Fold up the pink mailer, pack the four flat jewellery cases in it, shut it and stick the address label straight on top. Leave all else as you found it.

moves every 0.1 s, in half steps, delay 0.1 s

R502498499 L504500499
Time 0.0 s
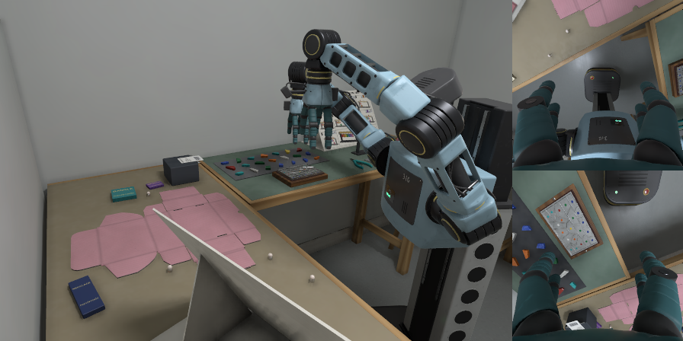C521 R536578540500600500506500400112t519434631i519566631m481566631r481434631e585559587 L536556456500600500494500600112t519566631i519434631m481434631r481566631e583537409

R502496499 L504496499
R502488499e499490498 L504488499e498490501
R503476497e499478498 L501476497e498478501
R503464497e500462500 L501464497e497464499
R503452497e499452498 L501452497e498454501
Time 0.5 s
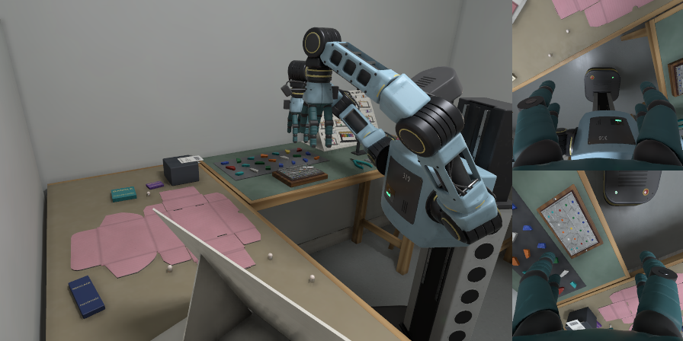C521 R536577541500600500506500400112t519434631i519566631m481566631r481434631e585557587 L536554456500600500494500600112t519566631i519434631m481434631r481566631e583536409

R502440499e499444496 L504440499e500448504
R502432499e496442495 L504434499e502444510
R504436499e496444495 L504436499e501444508
R503442497e497444497 L501442497e500446504
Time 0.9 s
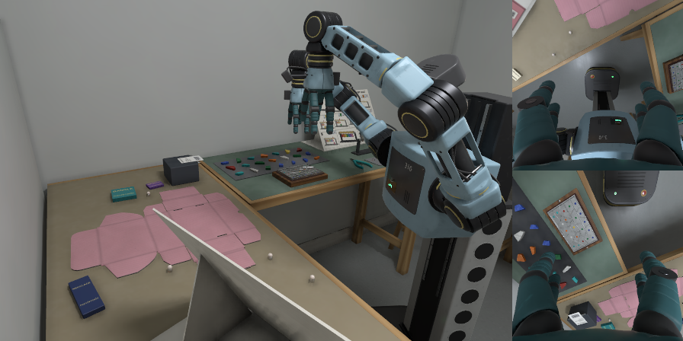C521 R536568541500600500506500400112t519434631i519566631m481566631r481434631e585549587 L536545456500600500494500600112t519566631i519434631m481434631r481566631e583528410

R501446497e499446498 L501446497e498448501
R501444497e499446498 L501446497e498448501
R502442499e499446498 L503444497e501446502
R504444499e499446498 L504446499e498448501
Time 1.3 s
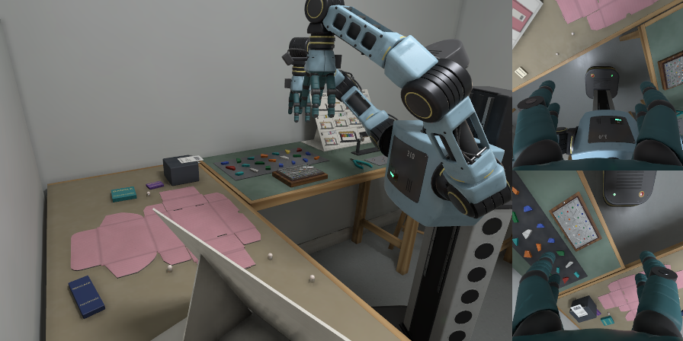C521 R536558540500600500506500400112t519434631i519566631m481566631r481434631e585540586 L536535456500600500494500600112t519566631i519434631m481434631r481566631e583519410

R504448499e500448500 L504448499e497450497
R503448497e498446501 L502448499e496450500
R501446497e497446499 L501446497e498446501
R501444497e497444499 L501444497e499446503
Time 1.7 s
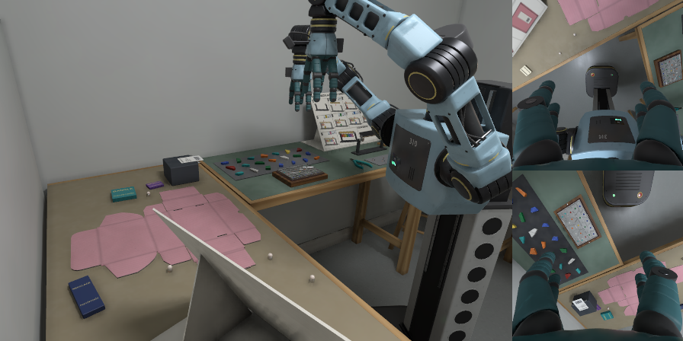C521 R536549541500600500506500400112t519434631i519566631m481566631r481434631e585531586 L536526456500600500494500600112t519566631i519434631m481434631r481566631e583510410

R502444499e499444498 L503444497e498446501
R504442499e499444498 L504442499e501446502
R504444499e499446498 L504446499e497448499
R503446497e497446499 L504446499e497448499
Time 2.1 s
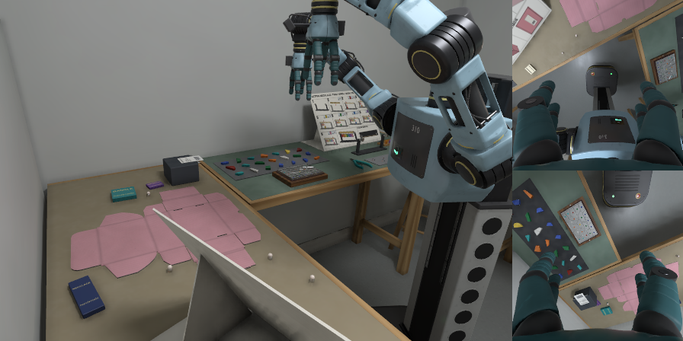C521 R536540541500600500506500400112t519434631i519566631m481566631r481434631e585521586 L536517456500600500494500600112t519566631i519434631m481434631r481566631e583500410

R501444497e497446499 L503446497e498446501
R501444497e497446499 L503444497e499446503
R504446499e500446500 L503446497e497448499
R504454499e501448502 L504454499e495450493
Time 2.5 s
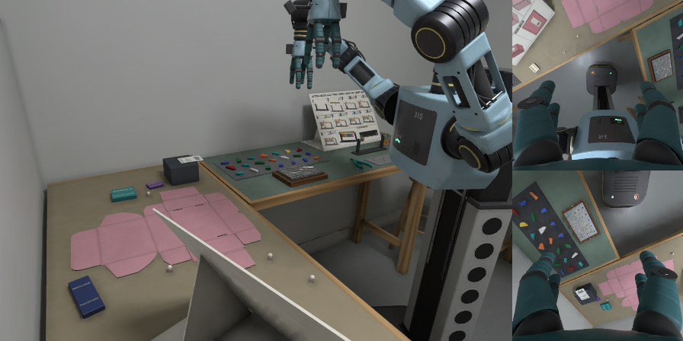C521 R536531540500600500506500400112t519434631i519566631m481566631r481434631e585512586 L536508456500600500494500600112t519566631i519434631m481434631r481566631e583491410

R504464499e501458504 L503466497e496458491
Re499474503 L504480499e498472494
L501490497
hold
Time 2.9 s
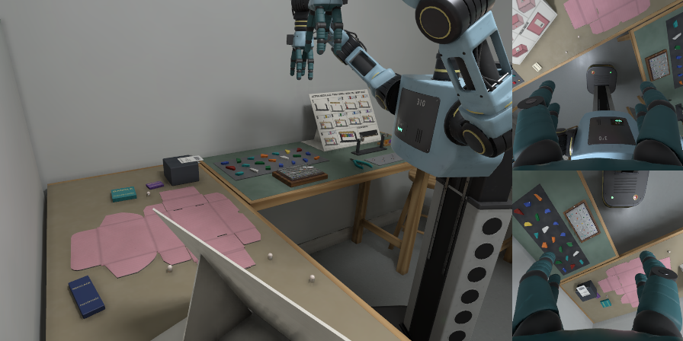C521 R536524541500600500506500400112t519434631i519566631m481566631r481434631e585505587 L536502456500600500494500600112t519566631i519434631m481434631r481566631e583484409

hold
L504498499
R503496497
hold
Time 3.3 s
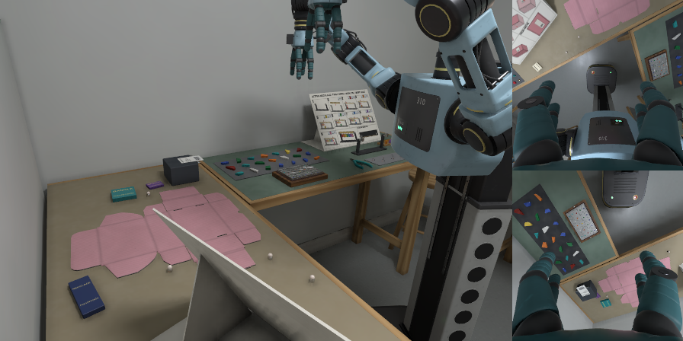C521 R536524541500600500506500400112t519434631i519566631m481566631r481434631e585505587 L536501456500600500494500600112t519566631i519434631m481434631r481566631e583483409

hold
Lt500506498i500494498m500494498r500505498
Lt500515492i500485492m500485492r500515492
Lt500523486i500477486m500477486r500523486
Lt500521485i500478484m500478484r500523484
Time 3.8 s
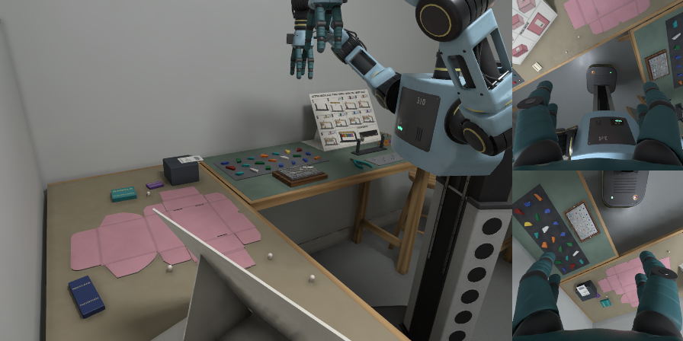C521 R536524540500600500506500400112t519434631i519566631m481566631r481434631e585505587 L536501456500600500494500600112t519573628i519428629m481428629r481571629e583483409

Lt500513489i500485488m500485488
hold
Lt500502498
hold
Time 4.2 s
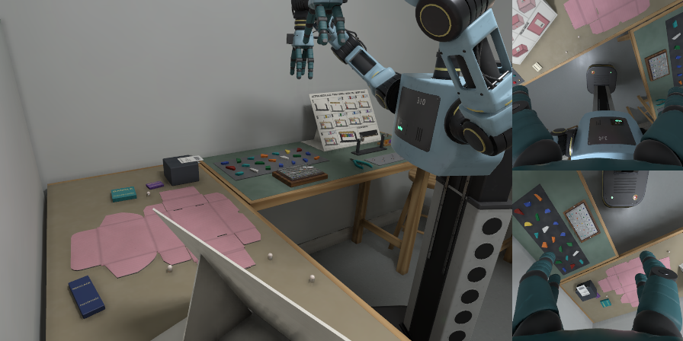C521 R536524540500600500506500400112t519434631i519566631m481566631r481434631e585505587 L536501456500600500494500600112t519592614i519408615m481408615r481593614e583483409

hold
Rt500494497i500506497m500506497r500494497
Rt500484492i500516492m500516492r500484492
Rt500477486i500524486m500524486r500476486
Rt500479485i500523484m500523484r500477484
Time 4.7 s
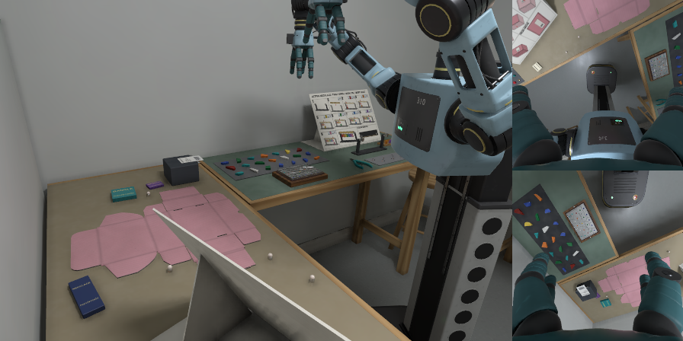C521 R536524540500600500506500400112t519423626i519575627m481575627r481425627e585505587 L536501457500600500494500600112t519594613i519408614m481408614r481594613e583483409

Rt500487489
hold
hold
hold
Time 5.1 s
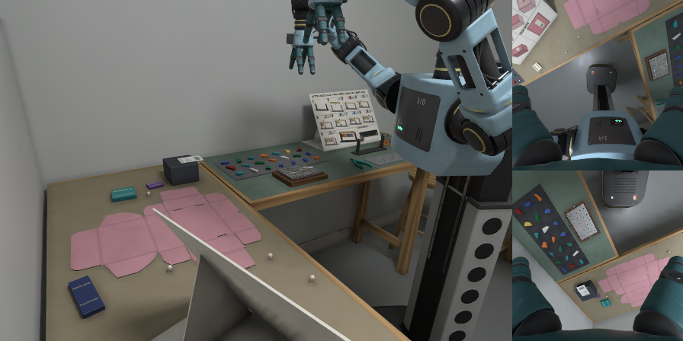C521 R536524540500600500506500400112t519408615i519594614m481594614r481406614e585505587 L536501457500600500494500600112t519594613i519408614m481408614r481594613e583483409

R511532485t500508505i500492505m500492505r500508505 L513546480t500492506i500508506m500508506r500492506
R517560474t500513508i500487508m500487508r500513508 L523586465t500487509i500513509m500513509r500487509
R517560474t500513508i500488507m500488507r500512507 L524586464t500487508i500513508m500513508r500487508
R511534480t500512508i500489507m500489507r500511507 Lt500488507i500511506m500511506r500488507
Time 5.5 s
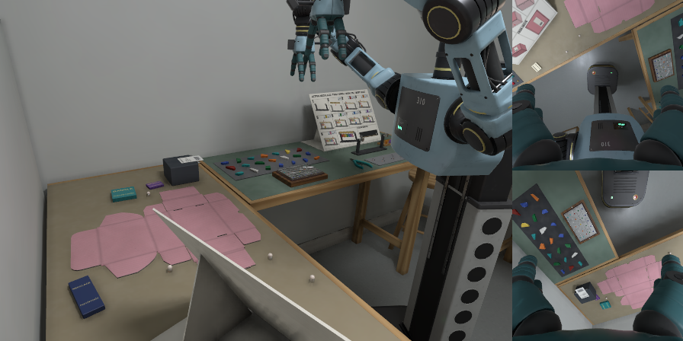C521 R537530538500600500506500400112t519418621i519585619m481585619r481415619e585506588 L538510454500600499494501600112t519584620i519416621m481416621r481586619e584484403

Rt500512508i500489507m500489507r500511507 Lt500490506i500509505m500509505r500489506
Rt500512506i500489507m500489507r500511507 L504502500t500488508i500513508m500513508r500487508
Rt500513504i500487507m500487507r500513507 Lt500489506i500511507m500511507r500489507
Rt500512502i500488505m500488505r500512505 Lt500488504i500511505m500511505r500490505
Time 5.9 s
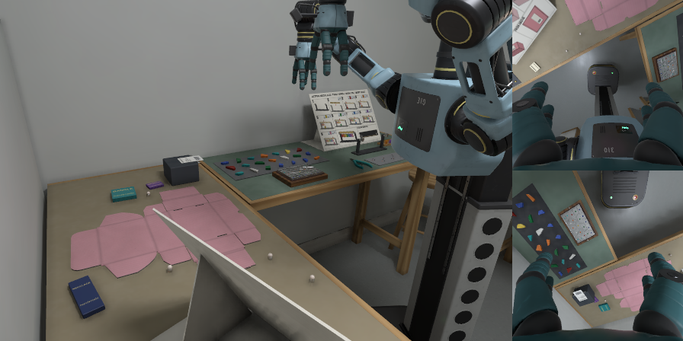C521 R538533537500600500506500400112t519433630i519573627m481573627r481427627e585508589 L539514452500600500494500600112t519570629i519429628m481429628r481572628e584486397

Rt500513501i500489503m500489503r500511503 Lt500488501i500512502m500512502r500489502
Rt500511500i500489501m500489501r500511501 Lt500488500i500511500m500511500r500489501
Rt500510499i500487500m500487500r500513500 Lt500489500i500511500m500511500r500487500
R505496496t500510500i500488500m500488500r500512500 L503498497t500488500i500511500m500511500r500488500
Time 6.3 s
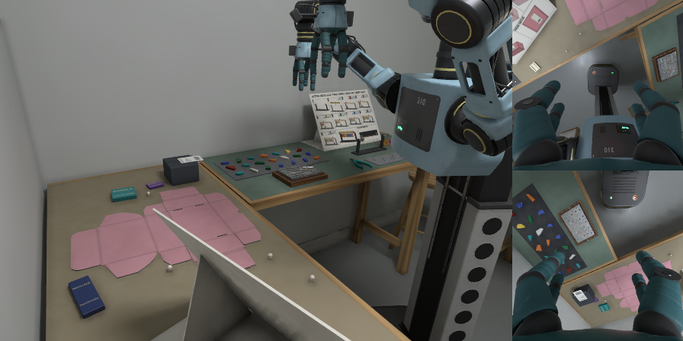C521 R538533537500600500506500400093t519449632i519559631m481559631r481441631e585508589 L539514452500600500494500600096t519554631i519443631m481443631r481559631e584486396

Rt500511500i500488500m500488500r500512500 L505498496t500488500i500511500m500511500r500488500
Rt500512500i500488500m500488500r500512500 Lt500489500i500511500m500511500r500488500
Rt500511500i500488500m500488500r500512500 Lt500489500i500511500m500511500r500488500
Rt500512500i500488500m500488500r500512500 Lt500488500i500511500m500511500r500488500
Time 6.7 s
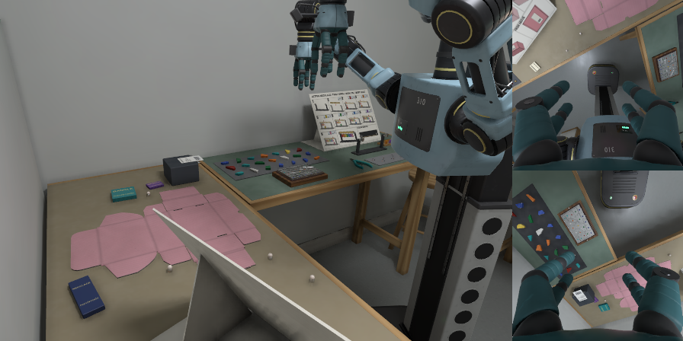C521 R538533537500600500506500400065t519463631i519544631m481544631r481456631e585508589 L539513452500600500494500600069t519540631i519455631m481455631r481544631e585486396

Rt500512500i500488500m500488500r500512500 Lt500488500i500511500m500511500r500488500
Rt500512500i500488500m500488500r500512500 Lt500488500i500511500m500511500r500488500
Rt500513500i500488500m500488500r500512500 Lt500487500i500512500m500512500r500488500
Rt500506500i500488500m500488500r500512500 Lt500487500i500512500m500512500r500488500
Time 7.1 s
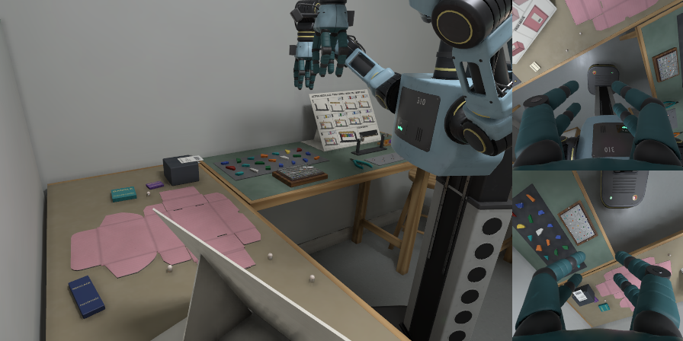C521 R538533537500600500506500400036t519478631i519530631m481530631r481470631e585508589 L539513452500600500494500600041t519525631i519468631m481468632r481530631e585486396

Rt500506500i500487500m500487500r500513500 L502500499t500494500i500513500m500513500r500487500
Rt500504499i500496499m500496499r500504499 L502502506504500500500r500492500
Rt500513495i500485494m500485494r500515494 L503510518514502497500t500492497i500510497m500510497r500490497e497504497
Rt500502499i500496499m500496499r500504499 L505520539525504492500t500498500i500503500m500503500r500497500e491510493
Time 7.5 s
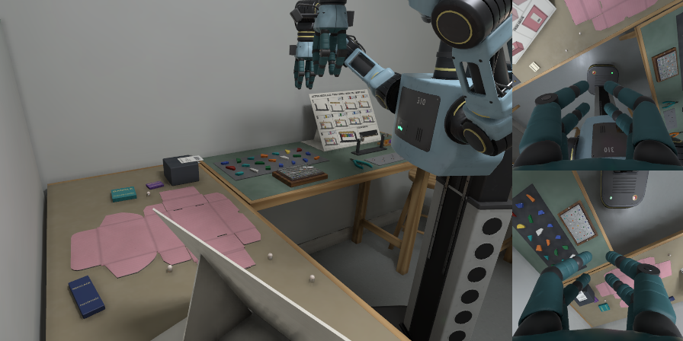C521 R538533537500600500506500400016t519486631i519519631m481519631r481481631e585508589 L539514452500600501494499600018t519516631i519482631m481482631r481517631e584486396

Rt500508497i500484495m500484495r500516495 L507528560538506487500t500494498i500510497m500510497r500490497e486518486
Rt500494503i500503503m500503503r500497503 L511530582552506483500t500502501i500500501m500500501r500500501e477526481
Rt500501500i500497500m500497500r500503500 L516526599566502477500i500500501m500500501e472534474
Rt500494502i500506503m500506503r500494503 L522516614579496470500t500503501e468544470
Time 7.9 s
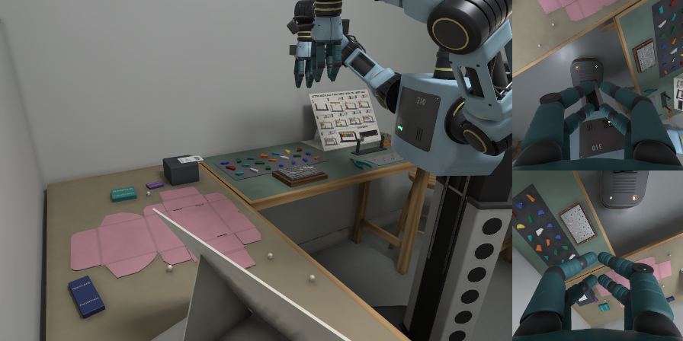C521 R538533537500600500506500400003t519490630i519510629m481510629r481490629e585508589 L540518463508597522496478597008t519512630i519487630m481487630r481511630e582488395

L526498623590488461500e466552464
L522476625600478453500e465562460
L509450617604466443500e465570456
L486432598606452431500e466578453
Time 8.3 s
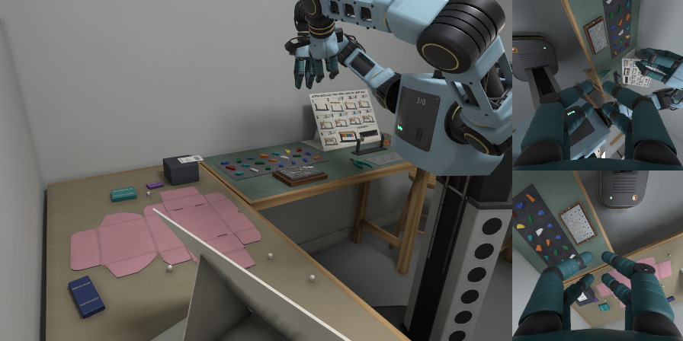C521 R538533537500600500506500400011t519486631i519513631m481513631r481487631e585508589 L544517485523571567480436575012t519514631i519486631m481486631r481514631e577495390

L454420573603438419500e472584451
L417426540598426406500e477590449
L383446504588416398500e483592448
L355482468575406388500e491592450
